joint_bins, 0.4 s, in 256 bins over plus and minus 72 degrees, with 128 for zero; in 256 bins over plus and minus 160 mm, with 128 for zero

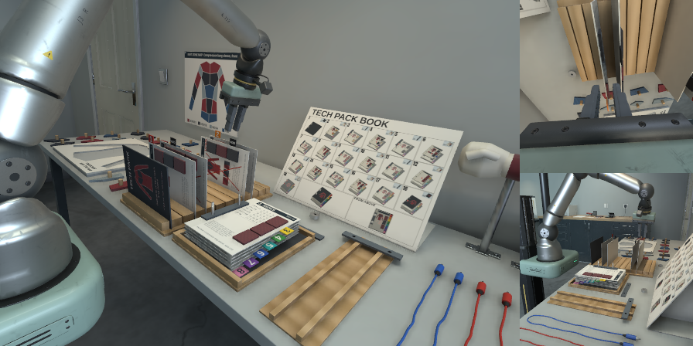R joints -17 26 -15 89 23 70 -93, 565 114 202, -5 26 -97, -100 2 6, 19. Torso joints 503. Camera 12 -493 349, 71 62 -33, 68 -73 8

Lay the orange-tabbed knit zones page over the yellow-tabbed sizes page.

128 128 128 128 128 128 127 44 128
